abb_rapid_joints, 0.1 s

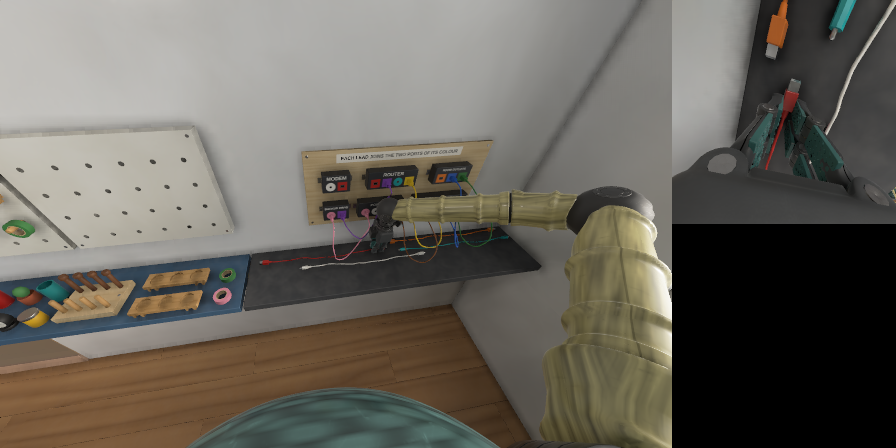R joints 97 51 63 105 -101 -61 145, 765 -268 745, 20 1 -98, -98 -5 -20, 14. Torso joints 575. Base. Camera 135 -12 1432, 75 -10 -65, -13 -99 0
MoveAbsJ [97.0,51.1,63.5,105.1,-101.3,-61.5,144.6], vmax, fine, tool0;
g_MoveTo 13.9;
Set_torso [574.6];
Set_base [0.0,0.0,0.0];

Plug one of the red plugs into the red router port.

MoveAbsJ [99.2,52.8,63.2,108.3,-100.7,-62.8,144.6], vmax, fine, tool0;
g_MoveTo 0.0;
